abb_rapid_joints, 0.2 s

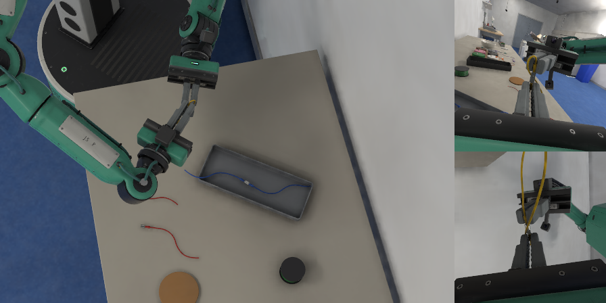R joints 38 59 -56 62 -20 94 70, 548 -404 208, -7 100 -3, -100 -6 5, 4. L joints 43 -13 -85 59 84 16 145, 541 -392 168, 44 -90 2, -89 -44 10, 4. Torso joints 819. Camera 947 -979 1703, -17 33 -93, 84 54 4
T_ROB_R: MoveAbsJ [38.3,58.6,-55.8,62.1,-20.2,93.8,70.4], vmax, fine, tool0;
T_ROB_R: g_MoveTo 4.4;
T_ROB_L: MoveAbsJ [43.0,-13.0,-85.1,58.6,84.1,15.7,144.9], vmax, fine, tool0;
T_ROB_L: g_MoveTo 4.5;
Set_torso [819.3];

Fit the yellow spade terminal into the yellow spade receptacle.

T_ROB_R: MoveAbsJ [37.9,58.0,-55.9,60.9,-20.3,94.4,69.6], vmax, fine, tool0;
T_ROB_R: g_MoveTo 0.0;
T_ROB_L: MoveAbsJ [43.0,-12.9,-85.1,58.7,83.9,16.2,145.2], vmax, fine, tool0;
T_ROB_L: g_MoveTo 0.0;
